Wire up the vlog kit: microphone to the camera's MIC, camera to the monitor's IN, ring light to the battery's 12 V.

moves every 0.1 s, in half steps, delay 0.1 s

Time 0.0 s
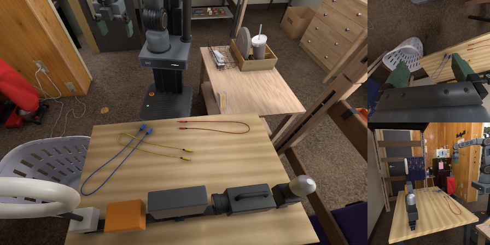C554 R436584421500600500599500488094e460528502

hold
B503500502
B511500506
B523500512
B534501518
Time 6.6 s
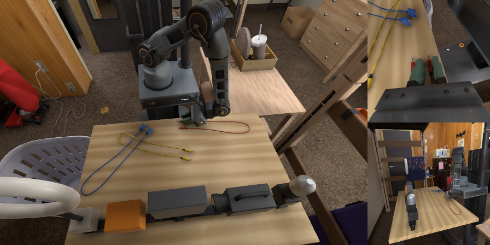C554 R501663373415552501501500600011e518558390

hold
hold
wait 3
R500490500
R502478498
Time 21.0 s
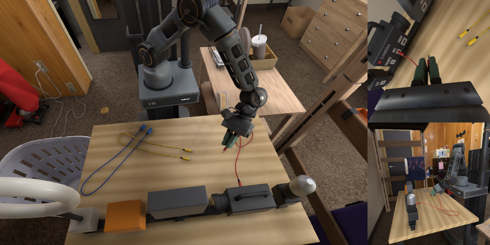C554 R543637322460564434426520564009e512550394

R606492450489442511500
R603504460491442515500
R601516468492442517500
R596526477492444519500
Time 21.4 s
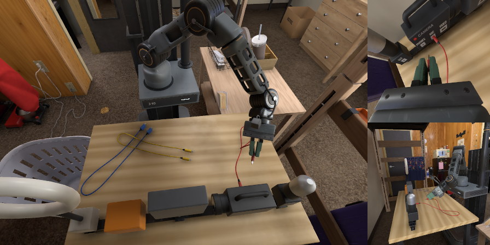C554 R565635312485556419405516528009e517556392

R591534481494448521500
R575542483494458519500
R554546481495468513500
R532544477499480506500
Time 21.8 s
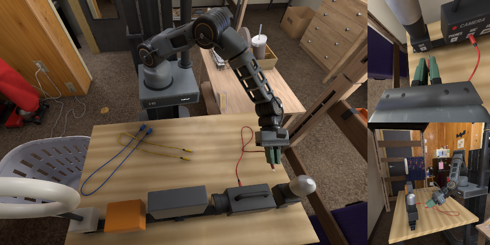C554 R584643307507551414400502492009e524567388

R514538475500492504500
R504526478
R502514480
R501504486
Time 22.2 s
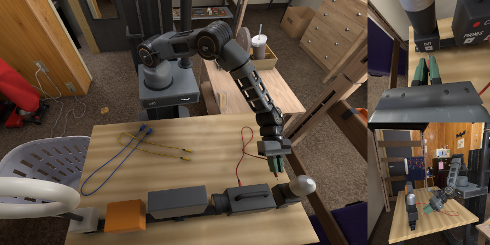C554 R586649303509551415401500489009e526573385

hold
hold
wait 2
R500500498
hold
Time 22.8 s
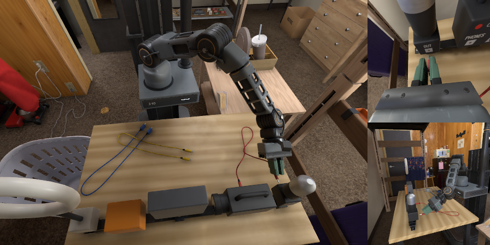C554 R586649302509551415401500489009e526574384

hold
hold
R498496496500496498500
R495494490
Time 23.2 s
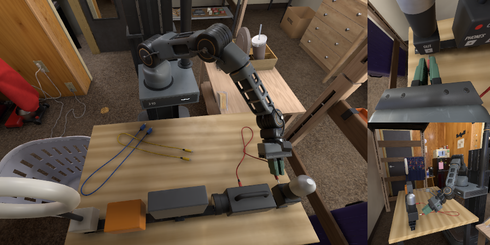C554 R586649301511551415401500488009e525574384

R497496488
R501500490
R501500490
R499498488
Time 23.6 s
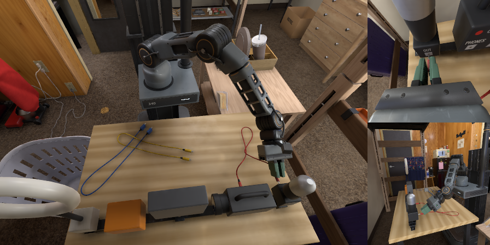C554 R586648299511551415401500487009e525574383

R501498488
R501500486
R500500482
R502500478
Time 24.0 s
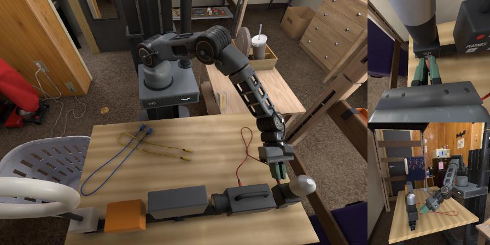C554 R586648297511552415401501487009e525575382

R502500476
R503500472
R502500474
R500498482
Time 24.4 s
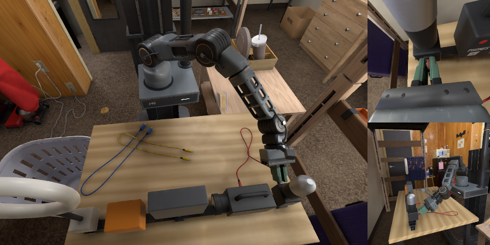C554 R586648295511553416401500487009e525577381

R499498490
R498498500
R498498502
hold
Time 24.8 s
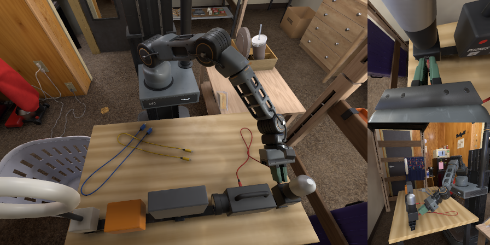C554 R586648295512552415401501487009e525576381

R498498500498500500500
hold
R498498502
hold
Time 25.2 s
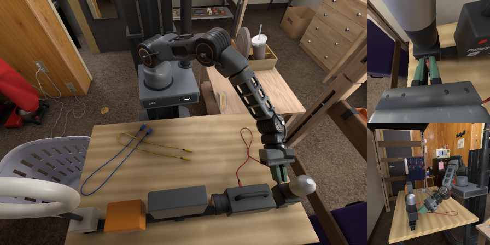C554 R586648295512551415401501487009e525576382

R498498502500500502512
hold
hold
R500500502
hold
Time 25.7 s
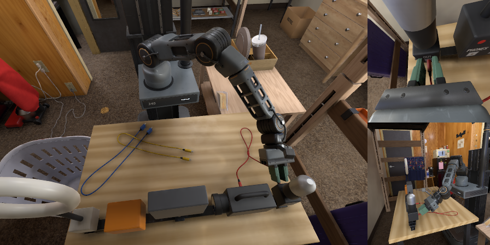C554 R586648296512551415401500486021e525576382

hold
hold
R500494502
R499488508
R496476516
